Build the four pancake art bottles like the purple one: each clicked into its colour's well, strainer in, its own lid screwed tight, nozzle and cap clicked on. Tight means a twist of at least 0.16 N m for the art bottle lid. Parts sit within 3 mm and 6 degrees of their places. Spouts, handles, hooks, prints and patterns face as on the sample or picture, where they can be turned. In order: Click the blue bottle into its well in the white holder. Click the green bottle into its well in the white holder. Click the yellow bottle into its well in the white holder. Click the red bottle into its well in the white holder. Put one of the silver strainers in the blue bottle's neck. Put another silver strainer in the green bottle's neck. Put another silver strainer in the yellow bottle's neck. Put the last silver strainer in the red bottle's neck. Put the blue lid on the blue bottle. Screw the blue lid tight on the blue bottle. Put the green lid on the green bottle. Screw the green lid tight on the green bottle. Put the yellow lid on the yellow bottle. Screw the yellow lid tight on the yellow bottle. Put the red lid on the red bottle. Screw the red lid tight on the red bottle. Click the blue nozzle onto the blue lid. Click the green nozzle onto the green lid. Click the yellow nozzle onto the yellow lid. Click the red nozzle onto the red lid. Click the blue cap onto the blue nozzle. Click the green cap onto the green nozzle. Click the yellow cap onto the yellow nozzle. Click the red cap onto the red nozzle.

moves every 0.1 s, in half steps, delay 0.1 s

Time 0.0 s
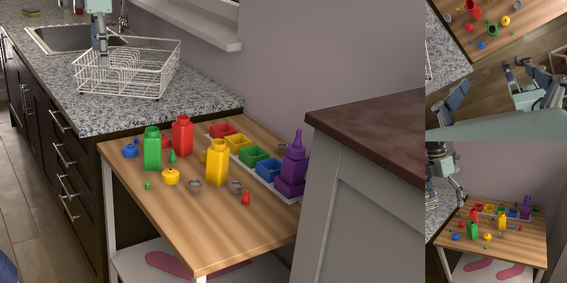C528 R430594539500600500531500405138e372508474

hold
B505501504
B516502514
B532504527
B545506538
B553508545
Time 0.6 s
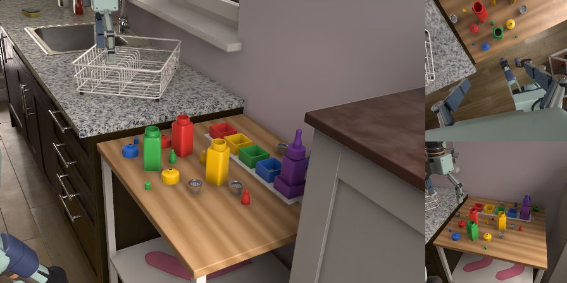C528 R435594549500600500538500407138e382508481

B554509547
B549508543
B540506534
B526503522
B511501510
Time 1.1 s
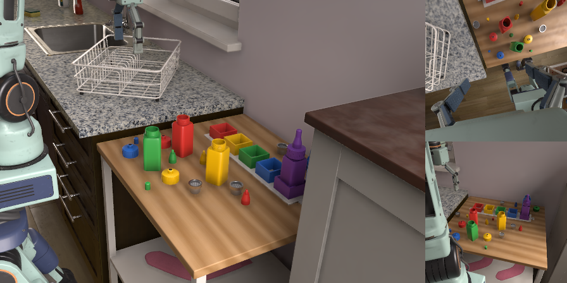C528 R443595572500600500550500414138e400508496

hold
hold
hold
hold
hold
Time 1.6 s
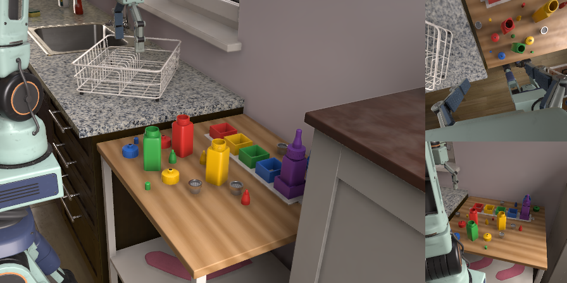C528 R443594572500600500551500414138e400508496

hold
R519490493500502498500
R539482487500504496492
R566490479500506496500
R588504473500506496460
R601516468502506496462
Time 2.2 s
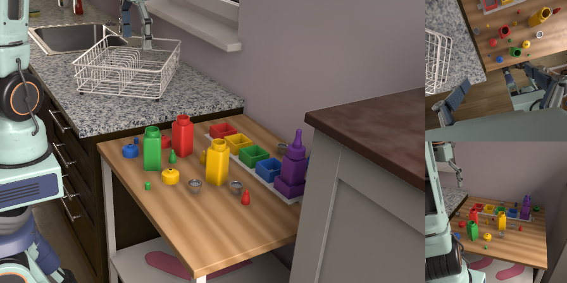C528 R450592569502600500548499413133e401509496

R603522468502506494460
R601524468500506494460
R601526468500506494500
R599528468500506494500
R601528468503506492500
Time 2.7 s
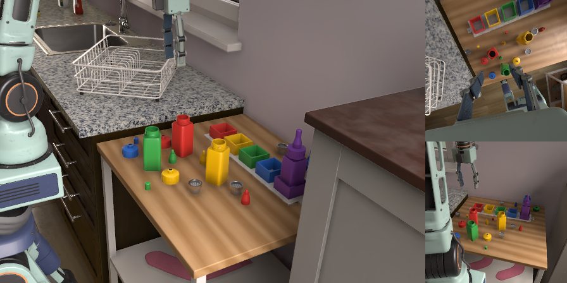C528 R481599560506600501543499410068e413512503

R599530470503506492500
R601530468500506494500
R601530468500506494500
R601530468503506492500
R601530468503506492500
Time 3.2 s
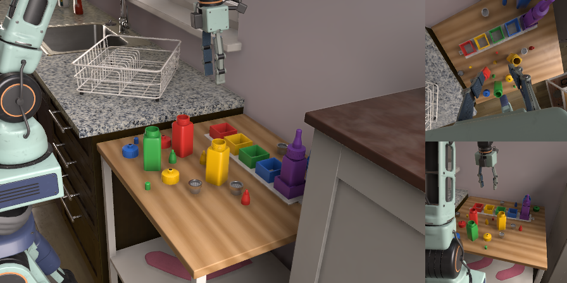C528 R505606553510599502538498408068e424516508

R599530470502506494500
R601532470502508494500
R601532468503506492500
R599530468503506492500
R599530470502506494500
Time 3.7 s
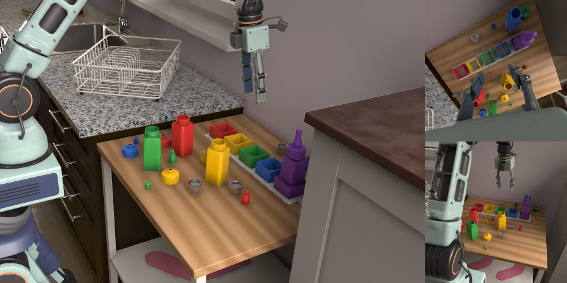C528 R535615543516599504532498405068e445530512

R599534470502506494500
R599536470503506492500
R597538472503506492500
R597542472503506492500
R590548473502506494500
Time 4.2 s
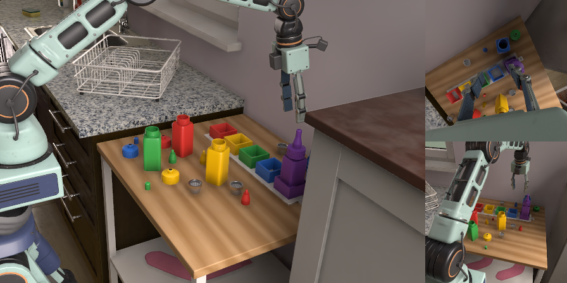C528 R562625535520598505526499404068e465550510

R582552476502506494500
R561552485503506492500
R537544491503506492500
R516522497
hold
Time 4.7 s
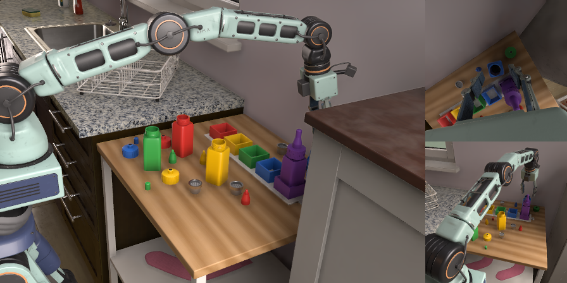C528 R578638530525597505521500402068e475569507

hold
hold
hold
hold
R498508506
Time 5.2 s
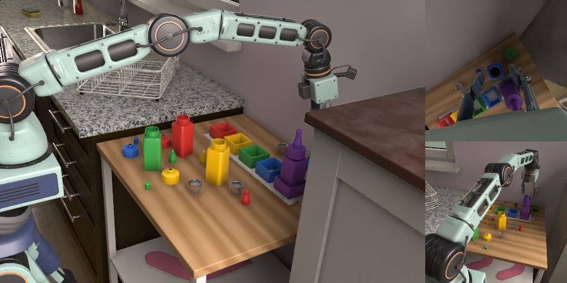C528 R579638530525597505521500402068e475568507

R497518510500502500500
R497532508
R500546502
R500552500
R500548500
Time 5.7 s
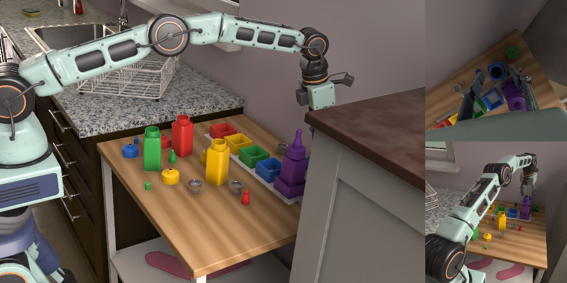C528 R578646532525597505520500402068e475570508

R500532500
R500516500
hold
R500502500
R500500498500500500471
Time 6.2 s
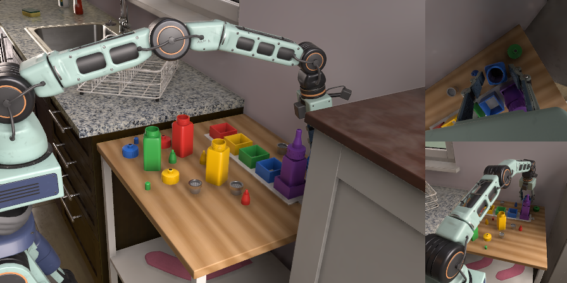C528 R578652532525597505520500402068e476571509

hold
hold
hold
hold
hold
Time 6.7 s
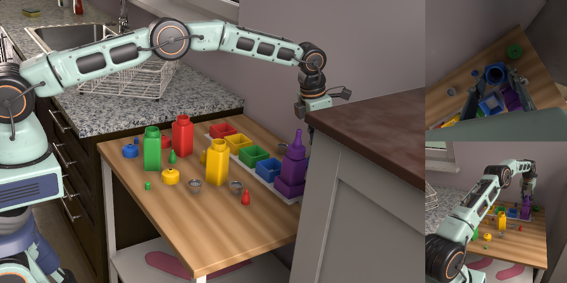C528 R578652531525597505520500402049e476571509

hold
hold
R500478502500498500500
R500452502500496500500
R498424500500494500500
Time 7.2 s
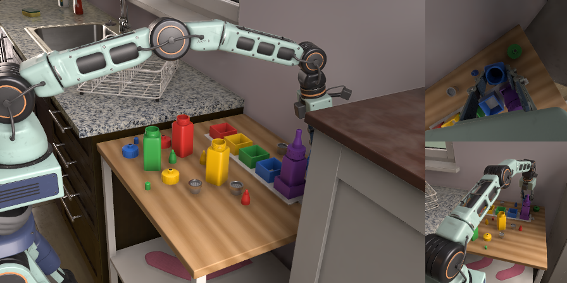C528 R578651532525597505521500402048e475571509

R494410500500492500500
R490398501500490500500
R486398503500488500500
R478398504500488502500
R467402507500490502500
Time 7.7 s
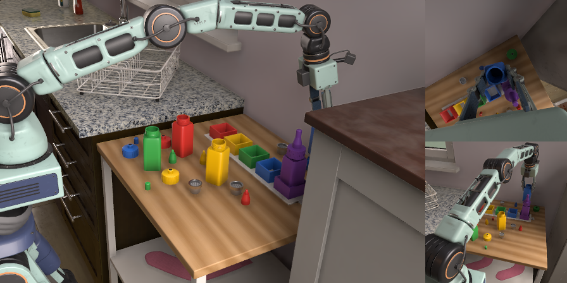C528 R576624532525596508530500405048e472561506

R449420512500492500500
R431444515500490500500
R416484517500490500500
R412526517500490502500
R424564516500490502500
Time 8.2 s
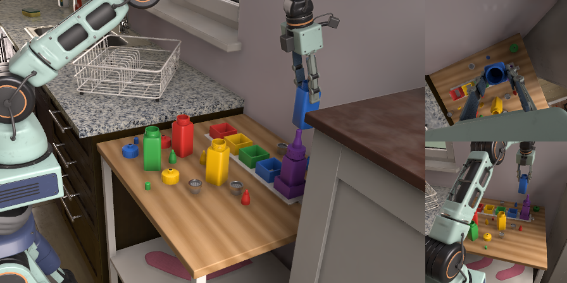C528 R559610536525596510539500408048e454536506

R445584512500490502500
R463598505500490502500
R478596504500490502500e507510509
R488582501500490502500
R496560502500490500500
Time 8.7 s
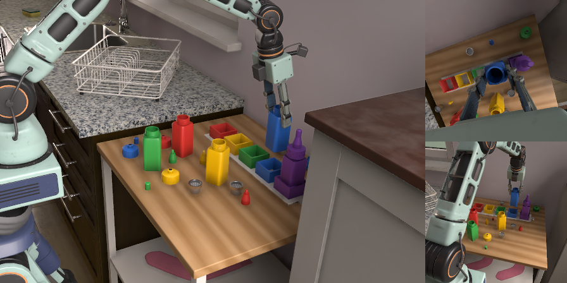C528 R547630538523597512546500411048e451533507

R500532500
R500510500500498500500
hold
hold
R500510500
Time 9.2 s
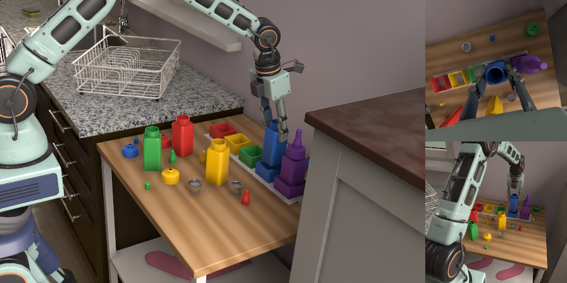C528 R547639538522597513551500414048e454535507

R498524500
R498540500
R500546500
R500544500
R500536500
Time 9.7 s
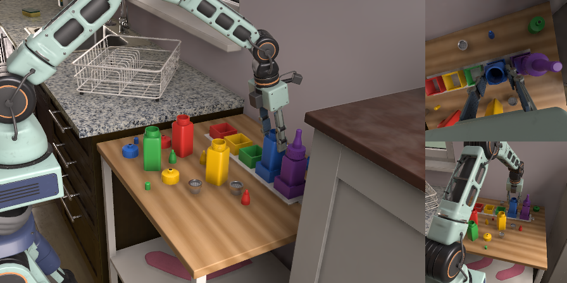C528 R547649538522597513550500414048e457539508

R496536498500498502500
R494540500500498504500
R494546498
R494542500
R498522500498496504500
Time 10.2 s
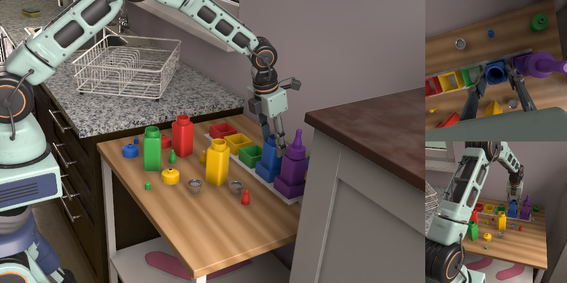C528 R546650538523596514551500414048e458540508

R500502502498492500500
R500496502
hold
hold
R502496502498492500513
hold
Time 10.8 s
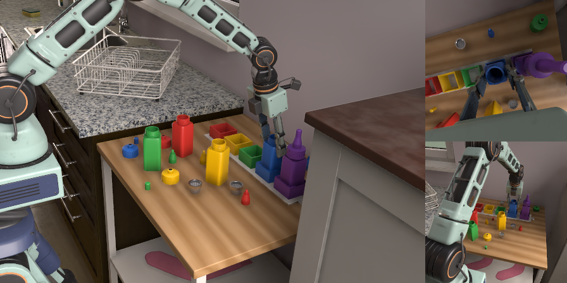C528 R546650538523596514551500414048e457539508

hold
hold
hold
hold
R498480500
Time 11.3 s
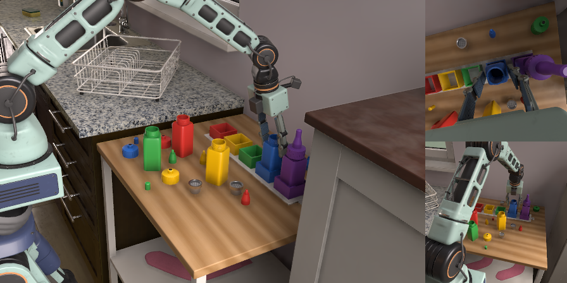C528 R547650538522596514554499416062e457539507

R496458500
R482438501500504502500
R464434503500508504500
R435450505498510506500
R411470507497512508503
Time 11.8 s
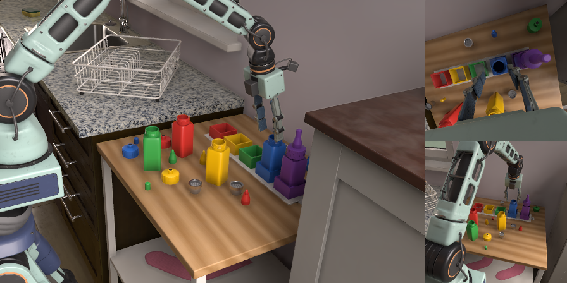C528 R541637538521597513551500414062e451533507

R399482510499514510500
R397488510499516510505
R397494510497516510500
R395496510497516512500
R397498510497514512500
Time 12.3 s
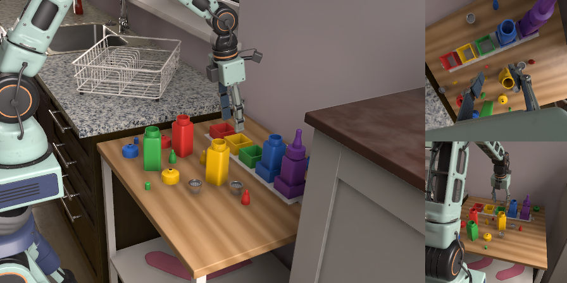C528 R511633541515599508537502407068e431519506

R397498510497514510500
R399500508497514510500
R397502508497516510500
R397504510497516510500
R399506510497514510500
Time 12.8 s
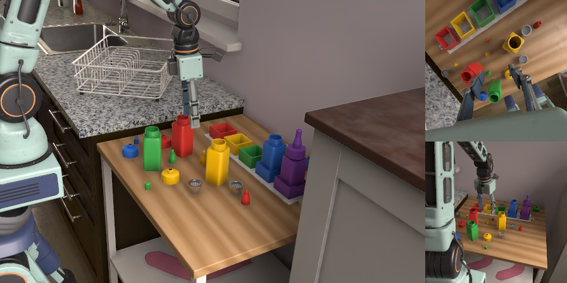C528 R483633543508600504524502403068e416512503

R401510510497514510500
R411514509495514510500
R431520507495516510500
R454524504495514510500
R478516502498508506500
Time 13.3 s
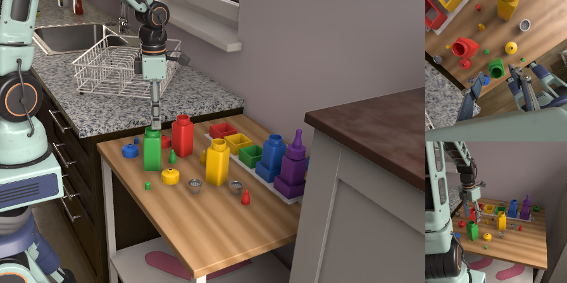C528 R462637545501600500510500401068e410511501

R492506501
hold
hold
R502526500500502500500
R502550500
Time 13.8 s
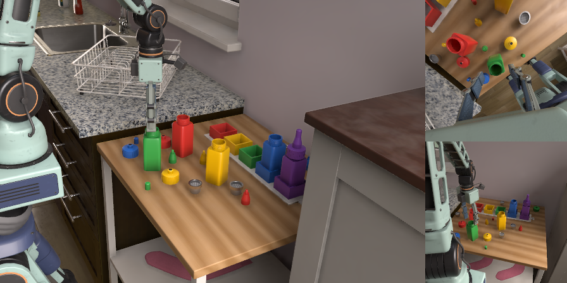C528 R461640545500600500508500400068e411511503

R502562500
R500558500
R500538500
R500516500
hold
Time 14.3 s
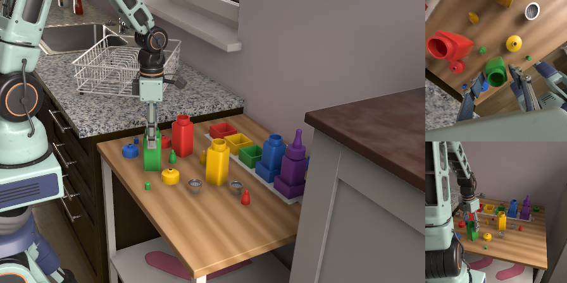C528 R461652545500600500508500400068e417515510

R500502500
R500500500502500500471
R500500500
R500500500500500500500
hold
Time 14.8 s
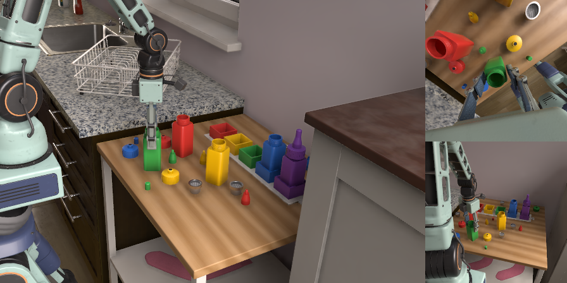C528 R461652545500600500508500400049e417514509

hold
R500500500
hold
hold
R500480500
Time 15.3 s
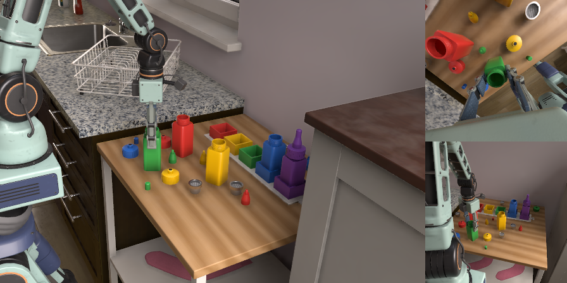C528 R461652545500600500508500400048e417514509

R502456500500496500500
R510434501500492500500
R522420504500488500500
R540418505500488502500
R559426509500488500500
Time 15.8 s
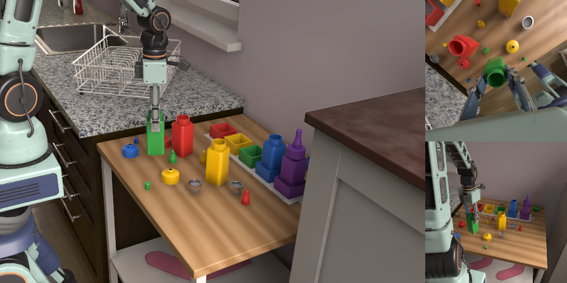C528 R466634546500600501515501401048e411511502

R577444512498486500500
R589462513498486500500
R597482516500488500500
R601496516500488498500
R599506516500486498500
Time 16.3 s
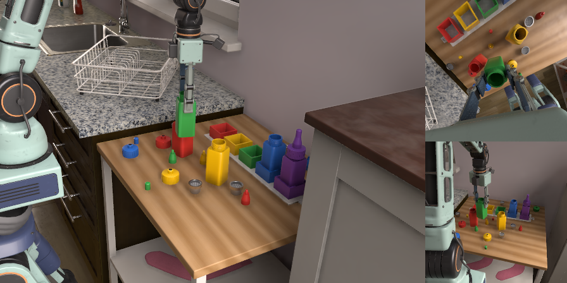C528 R490625550499600500527500404048e423516508

R599512516502486498500
R597516514502488498500
R597518514500488498500
R597522516500488498500e568558531
R597524516500486498500
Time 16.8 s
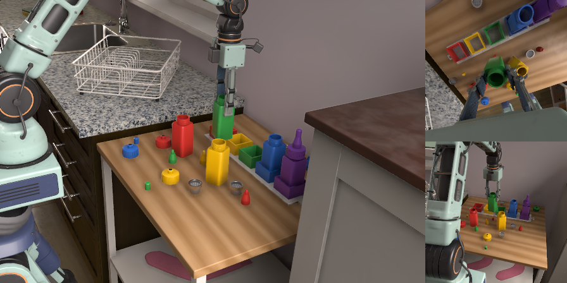C528 R516630554499600500539500408048e443530517

R593528515500486498500
R585530513502488498500
R563532509502488498500
R540530507502488496500
R518518505500492496500
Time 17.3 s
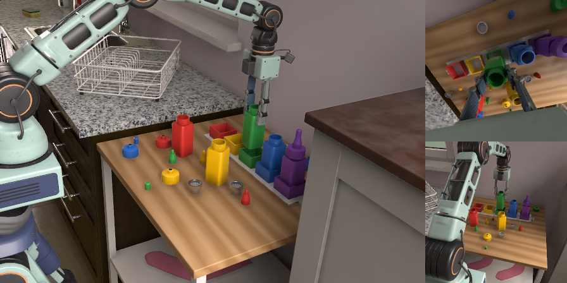C528 R535638557499600500550501413048e458547521

hold
hold
hold
R500512500
R500526500
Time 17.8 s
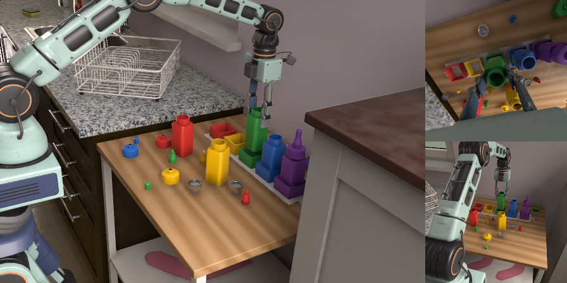C528 R536639557500600500551500414048e458548521

R500540500
R500546500
R500542500
R500536500
R498536498500500502500
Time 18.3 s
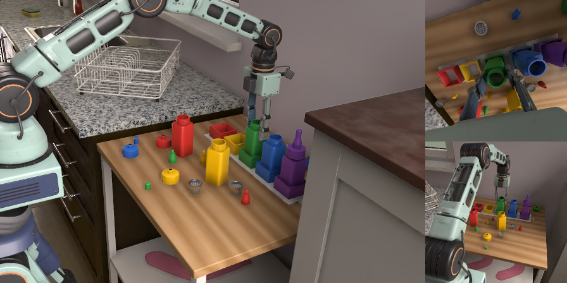C528 R536650557500600500551500414048e460552522

R498538498500500504500
R498542498498500504500
R498540500
R500518500498496502500
R500500500500492500500
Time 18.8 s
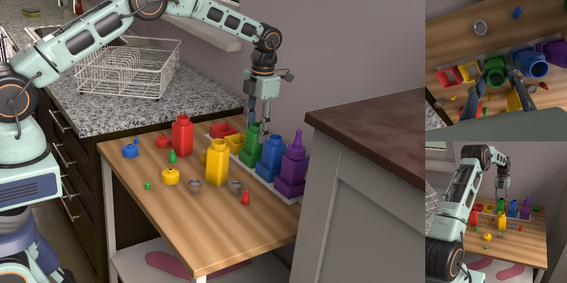C528 R536650557500600501551501414048e461552522

R500494500
hold
hold
R502494500500492500513
hold
hold
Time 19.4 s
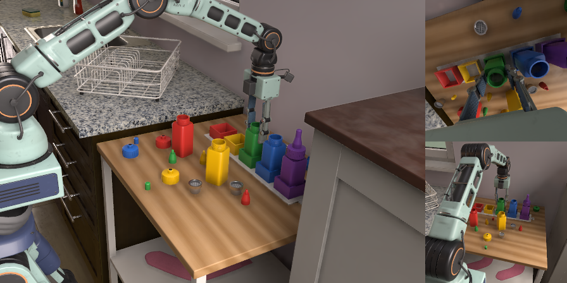C528 R536650557500600501552501414051e461551522

hold
hold
hold
hold
hold
R500480500
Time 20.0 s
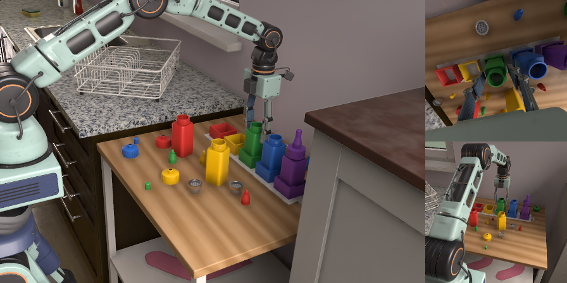C528 R536650557500600501554501416061e461551522

R498456500500498500500
R489434491500494500500
R476428478498490500500
R455442458500482500500
R436464441500476500503
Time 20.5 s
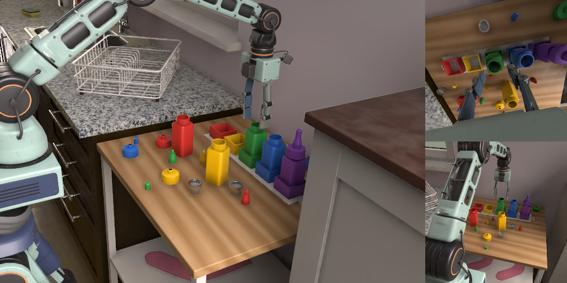C528 R531635553500600501561500421062e454540517

R427484430500474502500
R425494428498474502506
R429504432498474502500
R433512438500474502500
R449524454500474502500
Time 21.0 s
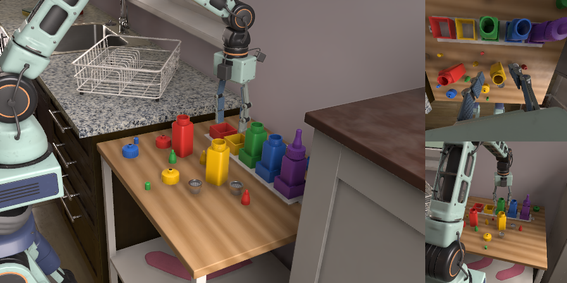C528 R512634534501600501578500438068e439523505

R470530472498476502500
R487522489498484502500
hold
hold
hold
